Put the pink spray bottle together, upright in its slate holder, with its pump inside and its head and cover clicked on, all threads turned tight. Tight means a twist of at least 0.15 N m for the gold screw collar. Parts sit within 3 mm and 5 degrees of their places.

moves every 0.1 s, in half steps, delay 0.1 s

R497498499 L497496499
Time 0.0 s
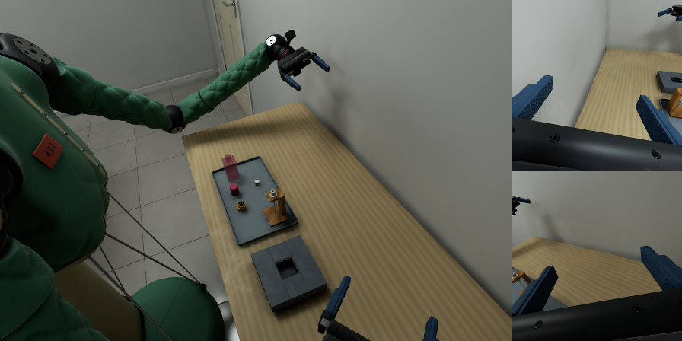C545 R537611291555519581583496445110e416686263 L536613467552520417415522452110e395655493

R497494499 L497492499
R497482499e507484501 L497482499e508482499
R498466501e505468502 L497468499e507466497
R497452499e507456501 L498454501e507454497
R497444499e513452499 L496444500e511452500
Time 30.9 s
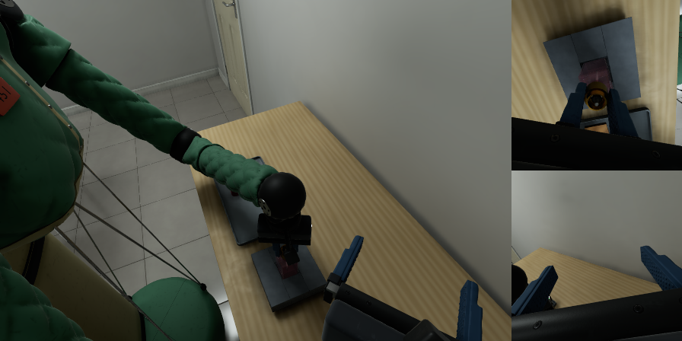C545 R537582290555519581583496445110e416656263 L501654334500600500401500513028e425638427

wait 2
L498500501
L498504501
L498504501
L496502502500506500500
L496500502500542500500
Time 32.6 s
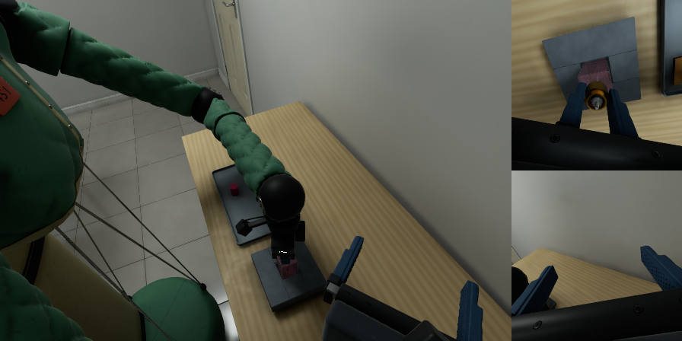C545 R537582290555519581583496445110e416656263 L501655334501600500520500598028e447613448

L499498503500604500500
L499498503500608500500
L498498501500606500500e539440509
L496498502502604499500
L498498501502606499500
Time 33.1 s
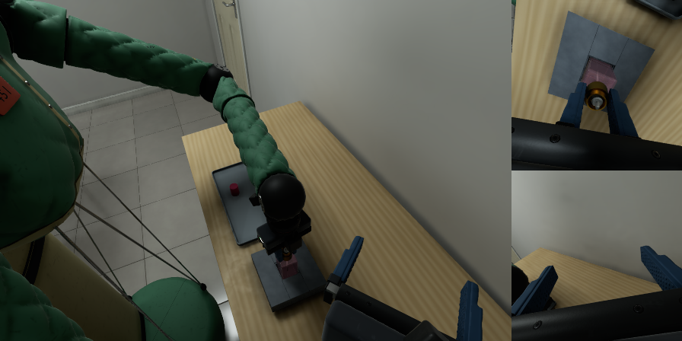C545 R537582290555519581583496445110e416656263 L501655335500600499592500540028e457598453

L498498501500608500500
L498498501500606500500
L498498501500606500500
L498498501500606500500e526448495
L498498501500606500500
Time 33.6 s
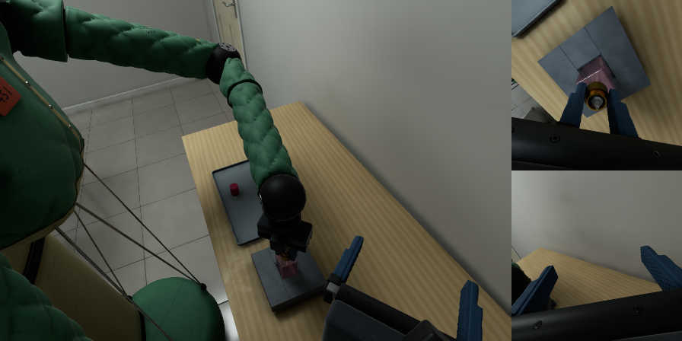C545 R537582290555519581583496445110e416657263 L501656335500600500585500448028e464584454

L498498501499608498500
L498498501499604498500
L498498501500604500500
L497498499500604500500
L497498499500608500500e519458485
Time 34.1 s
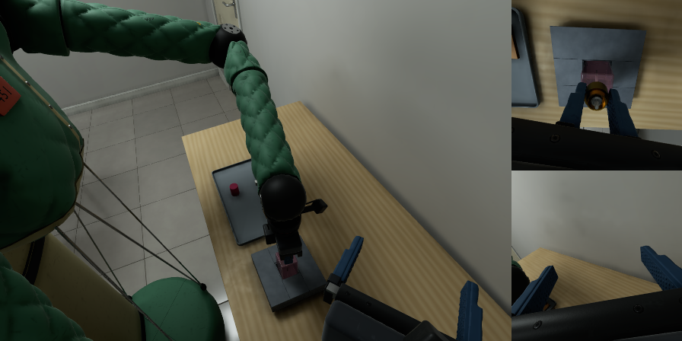C545 R537582290555519581583496445110e416656263 L502656335500600500507500400028e470572453

L497498499500606500500
L498498501500600500500
L498498501499562498500
hold
L498498501500504500500
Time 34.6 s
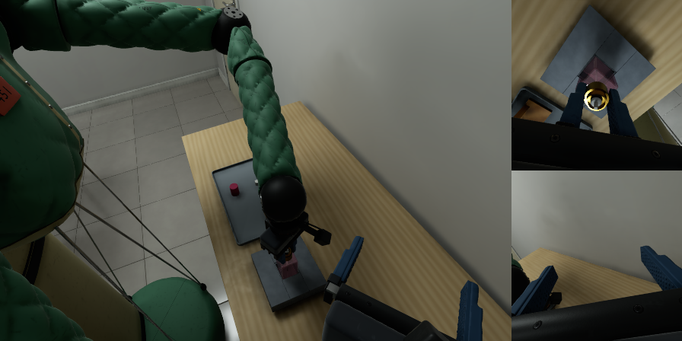C545 R537582290555519581583496445110e416656263 L502656334500600500429500429028e473562451

L498498501500500500500
hold
L498498501500500500512
hold
hold
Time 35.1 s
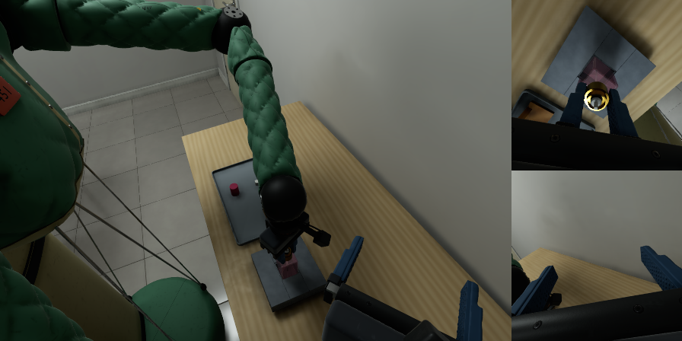C545 R537582290555519581583496445110e416656263 L502656334500600500428500430033e473562451

hold
L496496502499492498500
L496496502499458498500
L496498502500420500500e491530500
L496498500500400500500
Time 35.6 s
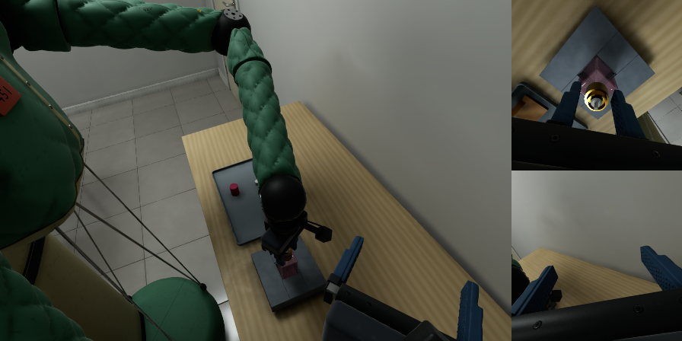C545 R537582290555519581583496445110e416656263 L502656334500600500443500418040e473563451

L498498501500396500500
L498498501500398500500
L496498502500396500500
L496498502500396500500
L496498502499398498500e484542498
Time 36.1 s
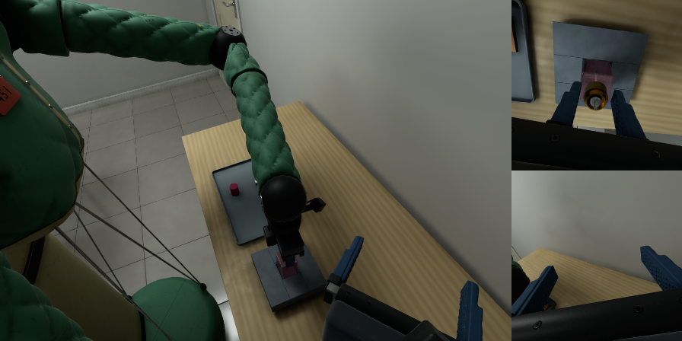C545 R537582290555519581583496445110e416656263 L502656334500600500532500405040e469574453

L498498501500396500500
L498496501500396500500
L498496501500398500500
L496498502502398499500
L496498502502396499500
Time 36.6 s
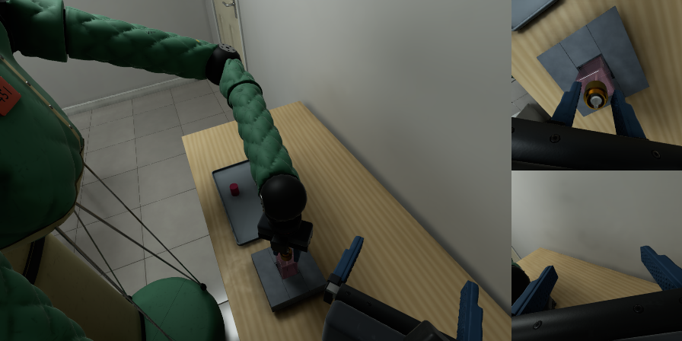C545 R537582290555519581583496445110e416656263 L502656334500600500595500470040e463586454

L496498502500396500500e475550489
L496498502499396498500
L496498502499396498500
L496498502500396500500
L498498501500396500500e470552478
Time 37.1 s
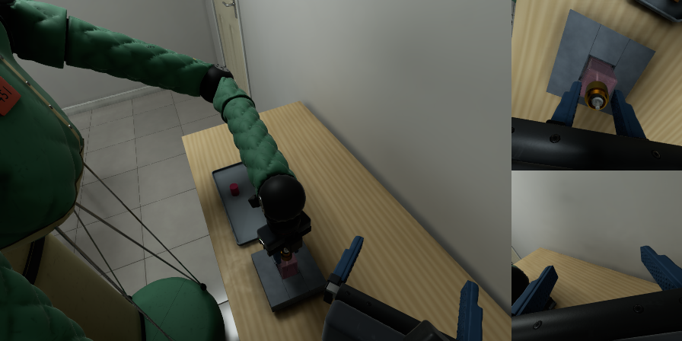C545 R537582290555519581583496445110e416656263 L501656335500600500580500560040e456599452

L497498499500400500500
L498498501500404500500
L496498502500440500500
L496498502501476497500
hold
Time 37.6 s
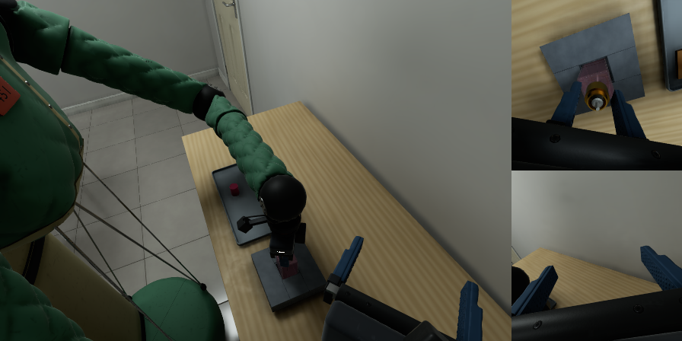C545 R537582290555519581583496445110e416656263 L501656334500600500519500598040e447613448

L498498501500500500500
L498496501
hold
L496496502500500500460
hold
hold
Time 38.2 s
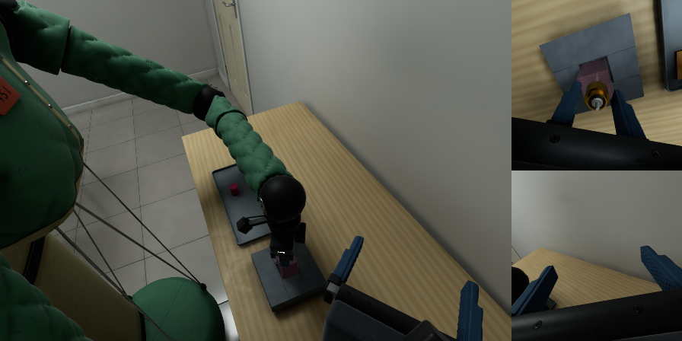C545 R537582290555519581583496445110e416656263 L501656335500600500519500598040e447613448

hold
hold
hold
L498498501499508498500
L498498501499542498500
L498498501500580500500e534452513
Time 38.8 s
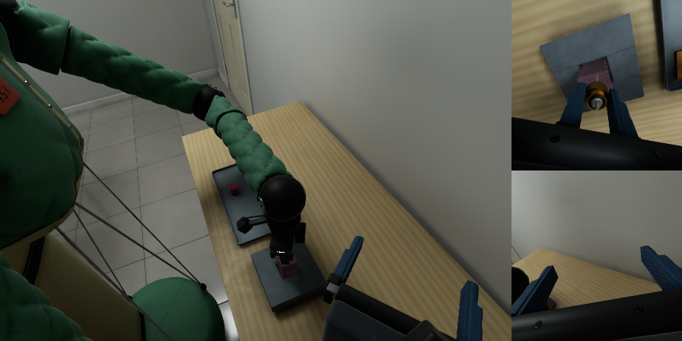C545 R537582290555519581583496445110e416656263 L501656335500600500521500598028e447612448

L498498501500598500500
L498498501500604500500
L498498501500604500500
L498498501500602500500e536442506
L498498501500604500500
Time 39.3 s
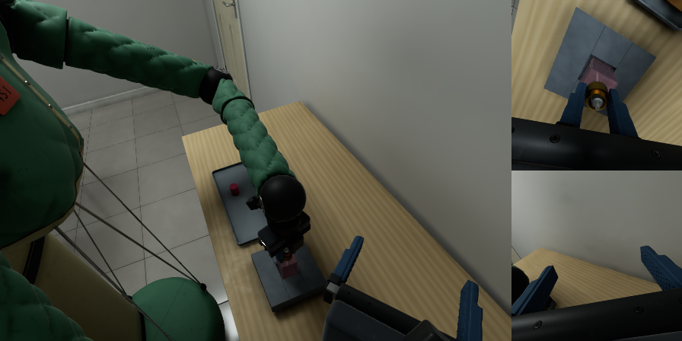C545 R537582290555519581583496445110e416656263 L501656335500600500586500551028e456599452

L498498501500604500500
L497498499499604498500
L497498499499604498500
L498498501500604500500
L498498501500602500500
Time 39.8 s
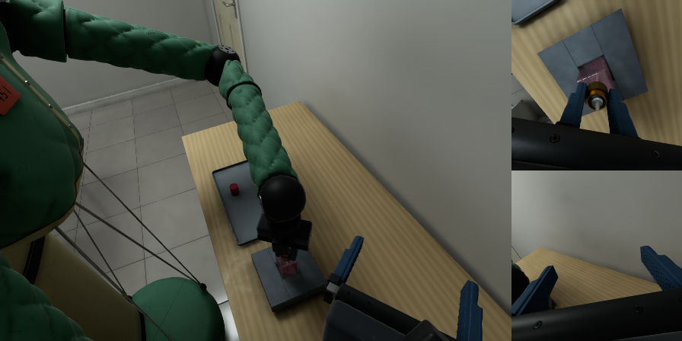C545 R537582290555519581583496445110e416656263 L501656334500600500592500460028e463585454

L496498502500602500500e524452494
L496498502499602498500
L496498502500604500500
L497498499500606500500
L497498499500604500500
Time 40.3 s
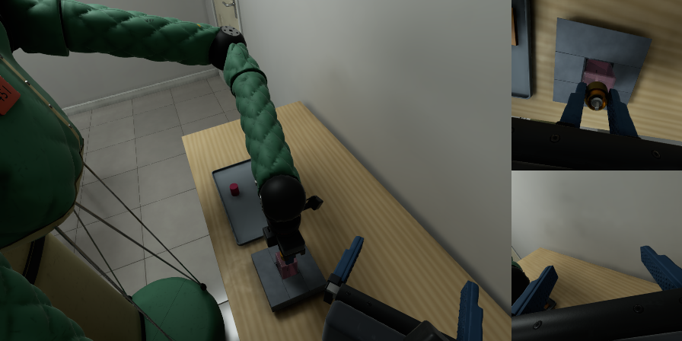C545 R537582290555519581583496445110e416656263 L501656335500600500523500403028e469573453

L498498501499602498500e518460487
L498498501499602498500
L498498501499596498500
L496498502500560500500
hold
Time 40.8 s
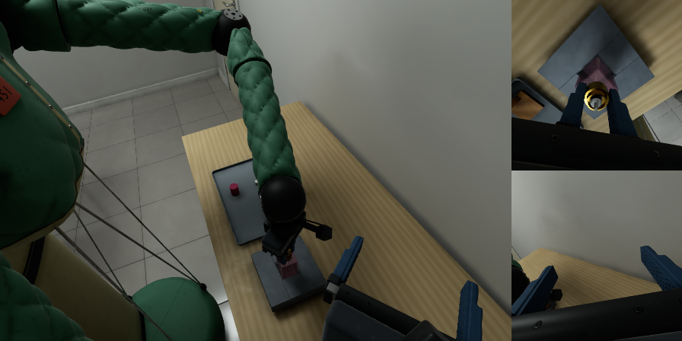C545 R537582290555519581583496445110e416656263 L501656335500600500436500423028e473562451

L496498502500504500500
hold
hold
L498498501500498500512
hold
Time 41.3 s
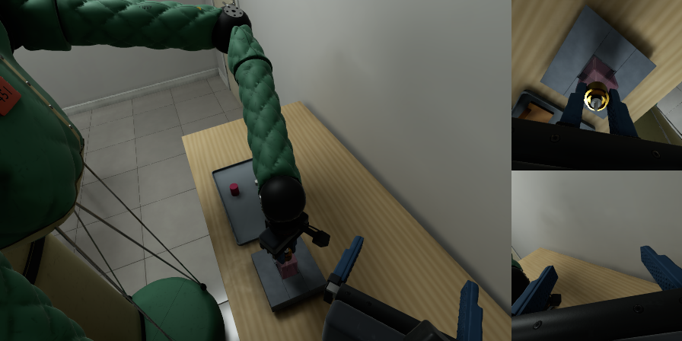C545 R537582290555519581583496445110e416656263 L501656335500600500428500431028e473561451

hold
hold
L496496502500494500500
L496496502500458500500
L498496501500418500500
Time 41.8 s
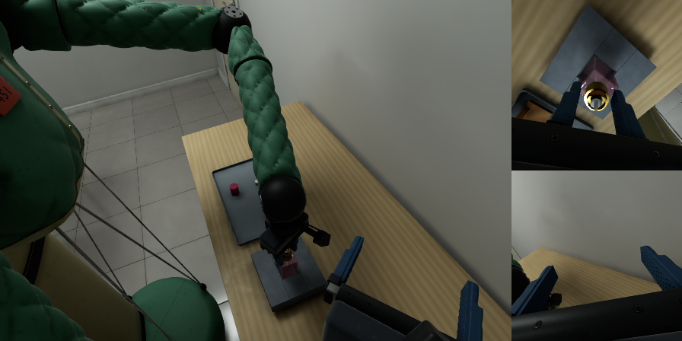C545 R537582290555519581583496445110e416656263 L501656335500600500432500427040e473562451

L497498499499398498500
L496498502500394500500e486542502
L496498502500392500500
L498498501502394499500
L498498501502392499500
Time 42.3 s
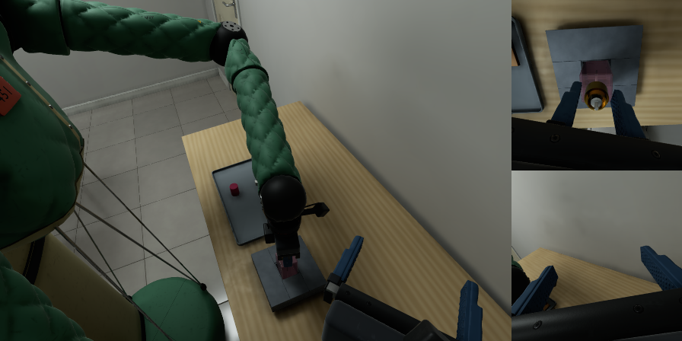C545 R537582290555519581583496445110e416656263 L501656334500600500518500402040e470571453

L498496501500394500500
L496498502499392498500e479548498
L496498502499396498500
L498496501500394500500
L496498502500394500500
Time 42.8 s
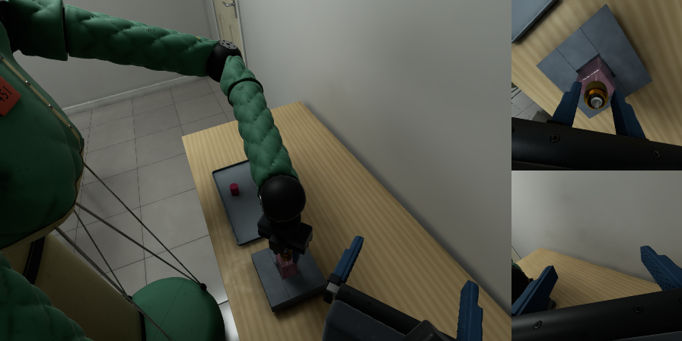C545 R537582290555519581583496445110e416656263 L501656335500600500591500458040e464583454

L496498502500392500500e476550491
L498498501500396500500
L498498501500394500500
L496500502500394500500
L496498502500392500500
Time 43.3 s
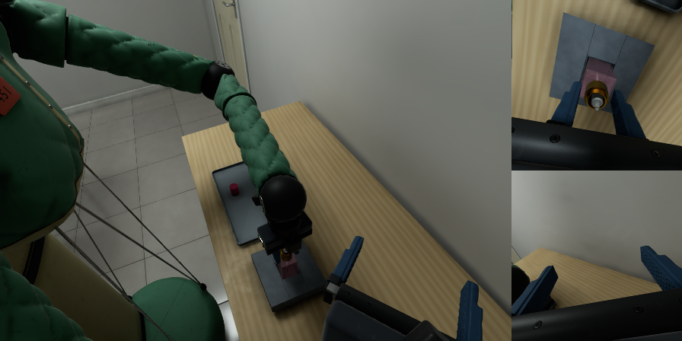C545 R537582290555519581583496445110e416656263 L501656334500600500586500550040e457597453

L498498501502392499500
L497498499501392497500e469554475
L497498499499396498500
L496498502500396500500
L497498503500402500500
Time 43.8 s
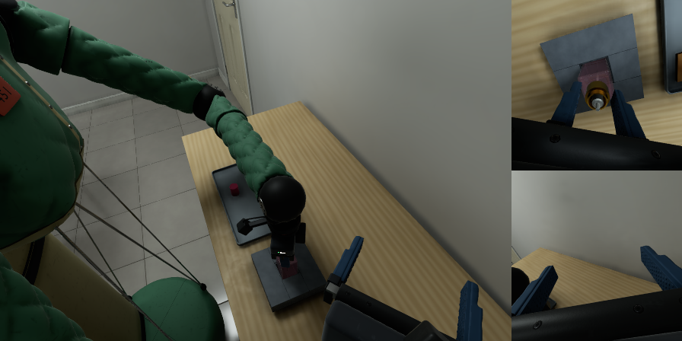C545 R537582290555519581583496445110e416656263 L501656334500600500507500600040e447613448

L496498502500436500500
L498496501499476498500
hold
L498498501502500499500
hold
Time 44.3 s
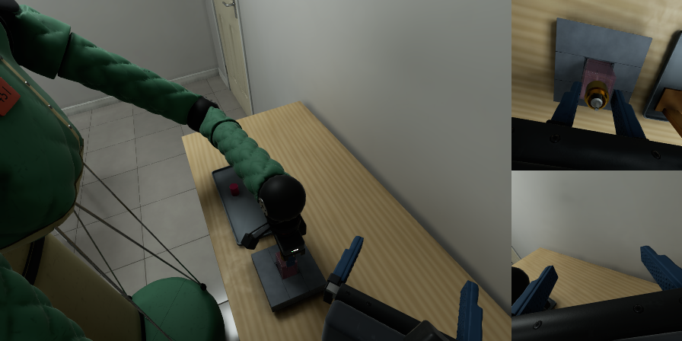C545 R537582290555519581583496445110e416656263 L501656335500600500469500595040e441621444

hold
L496496502500500500460
Le506492499
hold
hold
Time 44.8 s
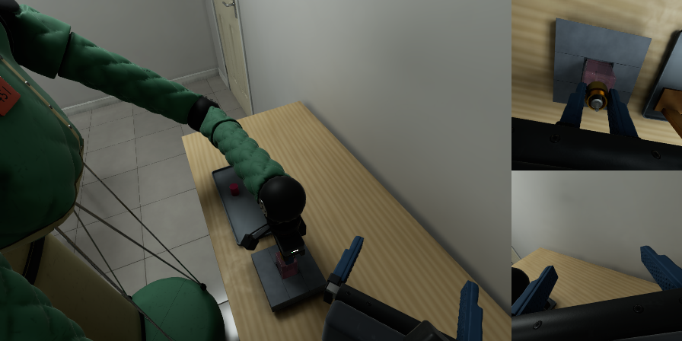C545 R537582290555519581583496445110e416656263 L501656335500600501469499595028e442620444

L498498501499508498500
L498498501499542498500
L498498501500578500500
L498498501500598500500
L498498501500602500500
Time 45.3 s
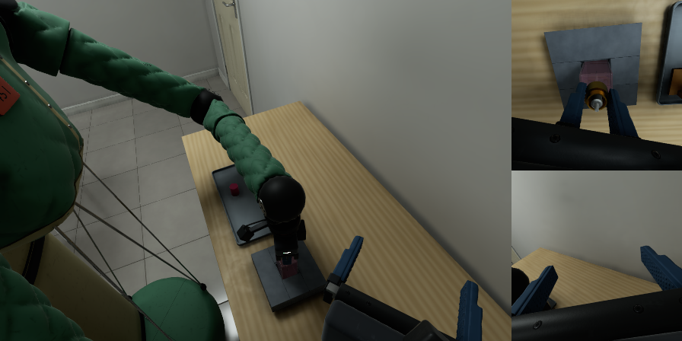C545 R537582290555519581583496445110e416656263 L501656335500600500506500600028e445616446

L498498501500602500500e543440518
L498498501500598500500
L498498501500602500500
L498498501500600500500
L496498502500602500500
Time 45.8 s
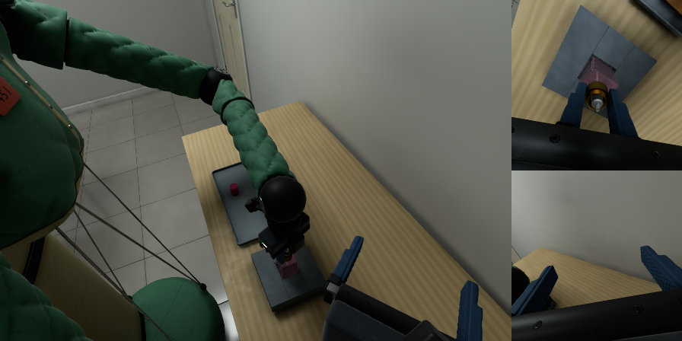C545 R537582290555519581583496445110e416656263 L501657334500600500583500556028e455601452

L496498502500600500500e532444503
L498498501500602500500
L498498501500600500500
L498498501499600498500
L498498501499600498500
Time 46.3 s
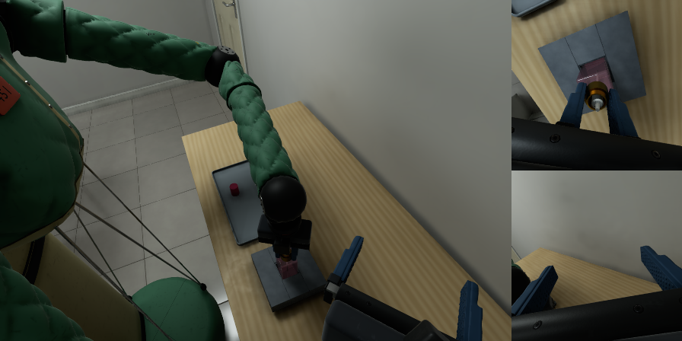C545 R537582290555519581583496445110e416656263 L501657334499600500595500469028e462587453

L498498501501602497500
L498498501501600497500e525452491
L498498501500602500500
L498498501500600500500
L498498501499584498500
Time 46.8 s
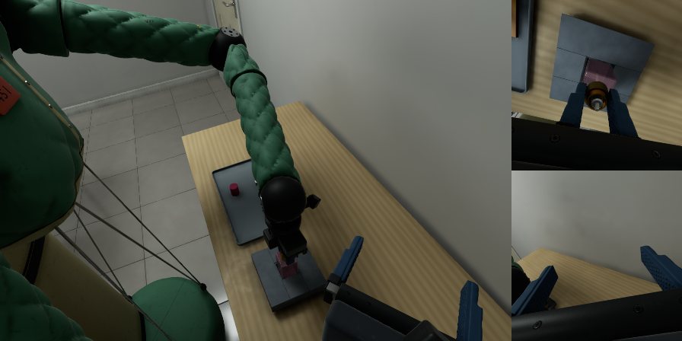C545 R537582290555519581583496445110e416656263 L501657335499600500532500405028e468575453

L498498501499570498500
L498498501499556498500
L498498501500544500500
L498498501500532500500
L498498501499524498500
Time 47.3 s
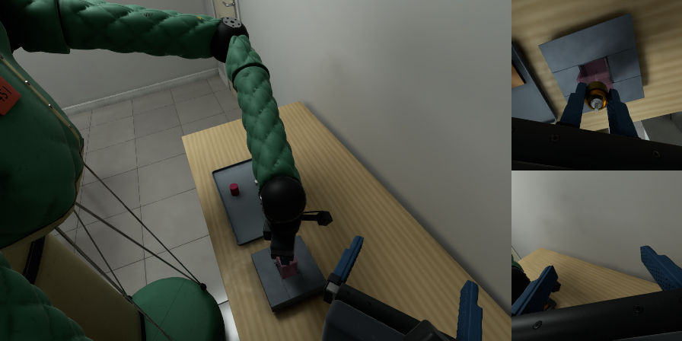C545 R537582290555519581583496445110e416656263 L501657335499600500479500402028e471568452

L498498501499516498500
hold
hold
L496496500500502500518
hold
hold
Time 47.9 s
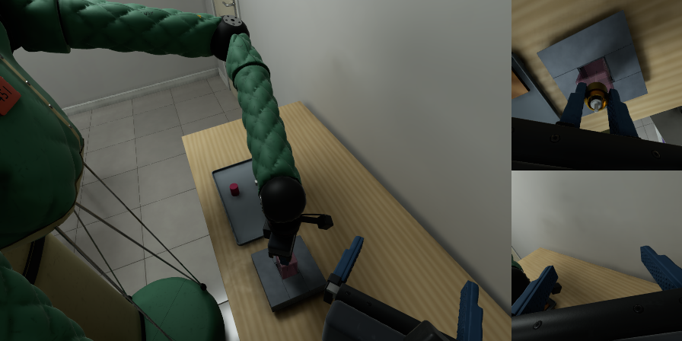C545 R537582290555519581583496445110e416656263 L502657335500600500471500404028e471567452

hold
L496496502
L496484502
L499466503e507480497
L499434503
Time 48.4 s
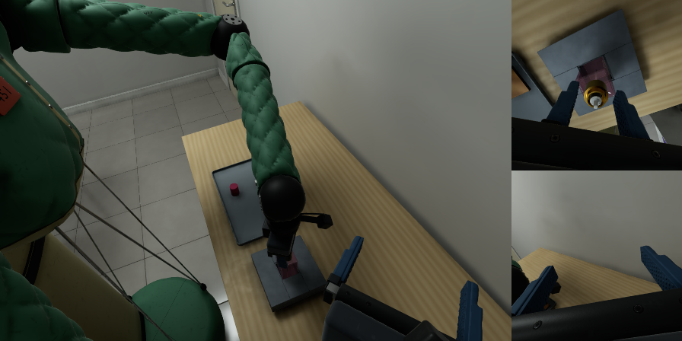C545 R537582290555519581583496445110e416656263 L501655334500600500470500405046e471567452

L496408506500500496500
L493394519498502490500
L490398531496504486500
L485412550494504483500
L479438566494504481500
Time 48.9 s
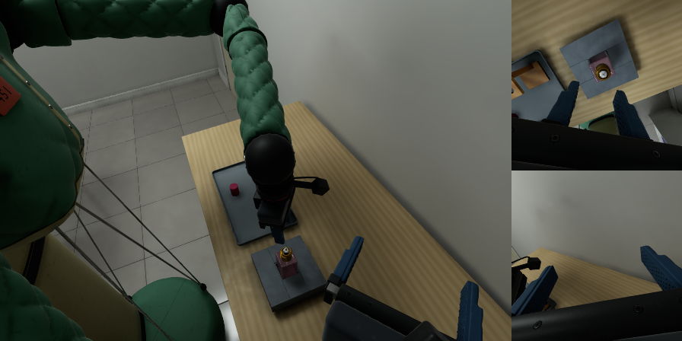C545 R537582290555519581583496445110e416656263 L500632339508600498469500405046e472553460

L475474586493504479500
L471502596492506477500
L470528599492506477500
L471540596492506477500
L470550595490504478500
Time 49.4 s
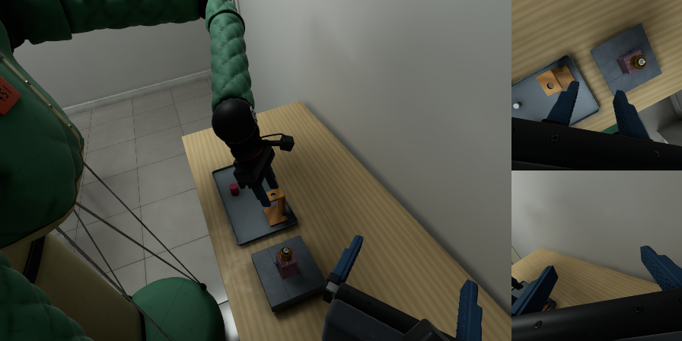C545 R537581291555519581583496445110e416656263 L494630362527596490464500407046e460549485

L471550592489504476500
L471550592491506475500
L470548590492506477500
L471550592490506478500
L473550591489506476500
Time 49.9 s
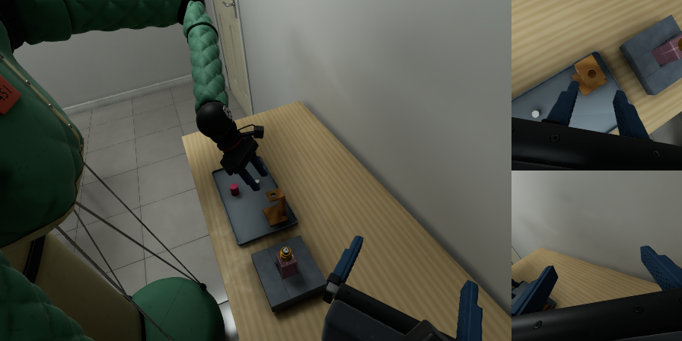C545 R537582290555519581583496445110e416656263 L487644386545587480460500408046e435558510

L471548592489504476500
L470548590489504476500
L471548587491504480500
L473554587493504484500
L480552573495504489500
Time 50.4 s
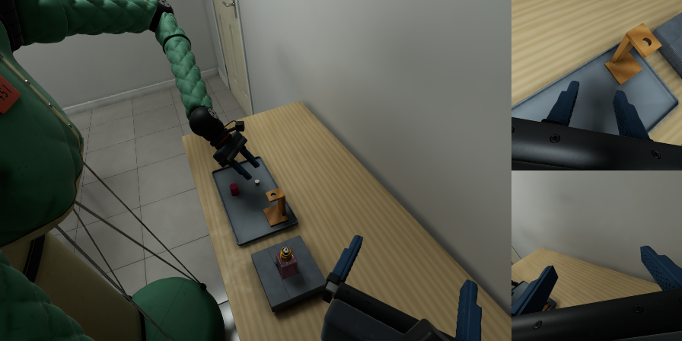C545 R537581291555519581583496445110e416656263 L481657409560575471456500410046e402567529

L488546551497502493500
L497536528
L500526511
L503510501
hold
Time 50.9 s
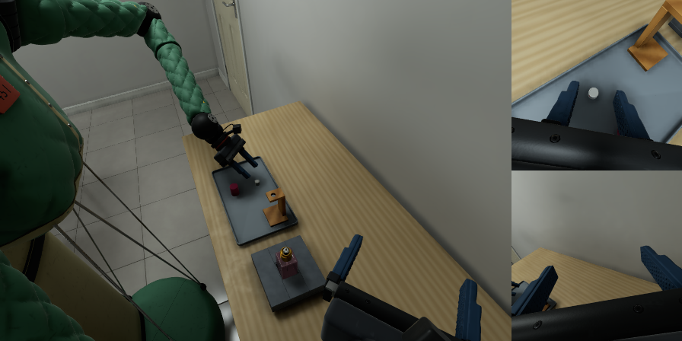C545 R537581291555519581583496445110e416656263 L479667419562571468455500411046e388571533

hold
hold
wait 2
L500498496
hold
hold
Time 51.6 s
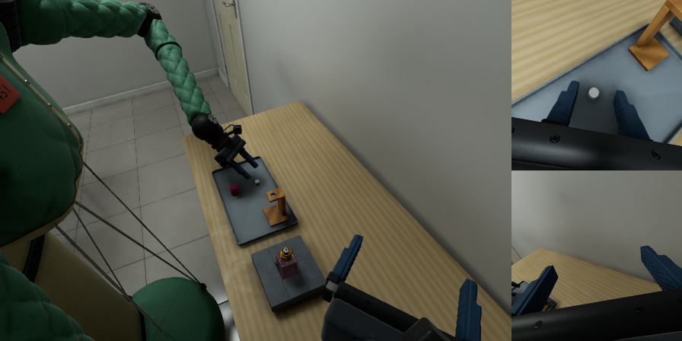C545 R537581291555519581583496445110e416656263 L479668419562571469455500411046e388571533

hold
L501510497
L506524495
L512540492
L516548493
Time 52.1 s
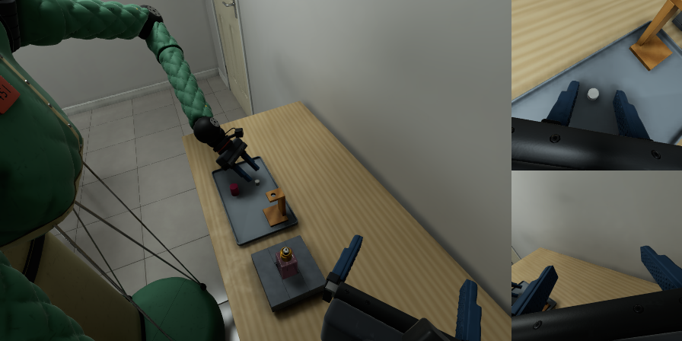C545 R537581291555519581583496445110e416656263 L480671418562572469455500411046e389573532

L512540492
L506524495
L501510497
L499502498
hold
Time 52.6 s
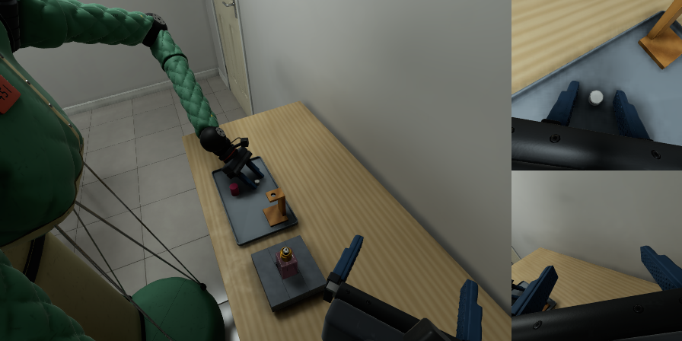C545 R537581291555519581583496445110e416656263 L483679417562572469455500411046e391579528

hold
L497498499500500500460
L497498499500500500460
L497498499500500500460
L499496498500500500468
hold
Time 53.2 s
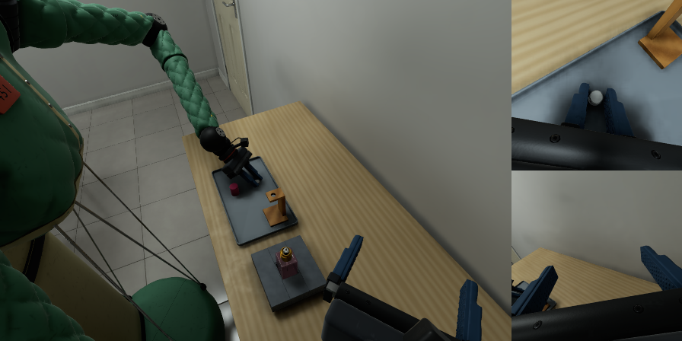C545 R537582291555519581583496445110e416656263 L483679417562572469455500411016e392579528

hold
L498496501
L498486501
L497468499
L498440496
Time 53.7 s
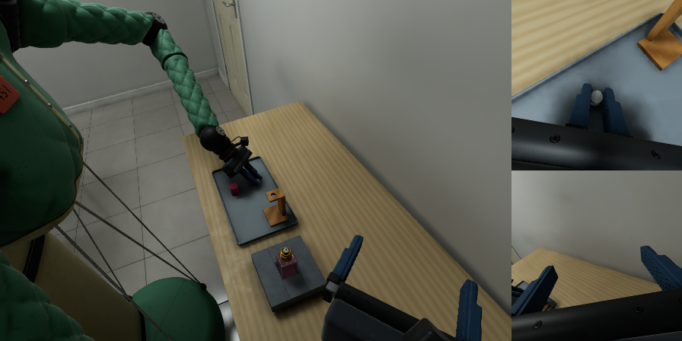C545 R537581291555519581583496445110e416656263 L483677417562572469455500411016e392578528

L500416491500502500500
L503400481500506500500
L506396469500508500500
L509402452500510500500
L513410437500512500500
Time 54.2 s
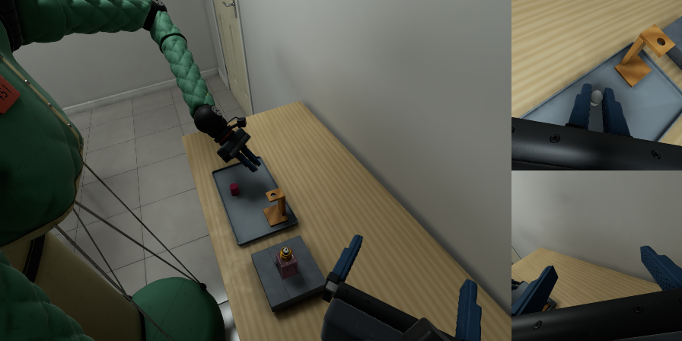C545 R537581291555519581583496445110e416656263 L484655412561571466451500413016e395565532

L518428422500512500500
L520440408500510500500
L520460399500510500500
L521476396500510500500
L523486395500512500500
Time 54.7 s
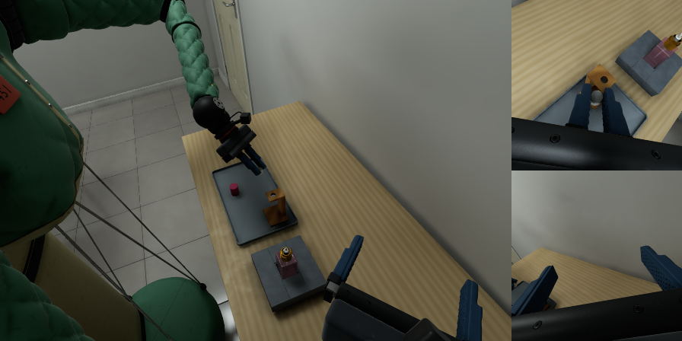C545 R538582291555519581583496445110e416656263 L489640390557572460443500418016e415558524

L524492393500512500500
L523496391500510500500
L522498393499510498500
L521496396499510498500
L521496396500510500500
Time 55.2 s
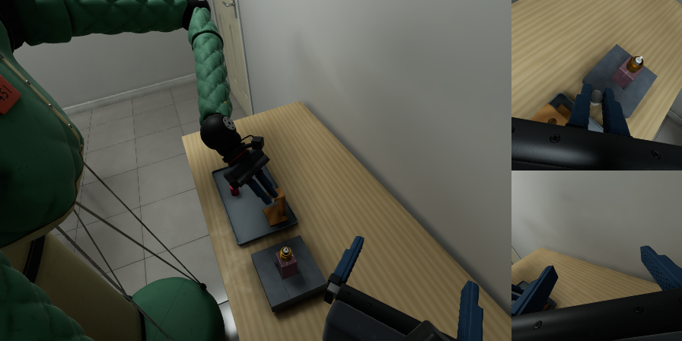C545 R538582290555519581583496445110e416656263 L496639362553572455435500424016e439562505

L521498396500510500500
L519500406500508500500
L517504420
L513510437499502498500e532524444
L507514462e515526465
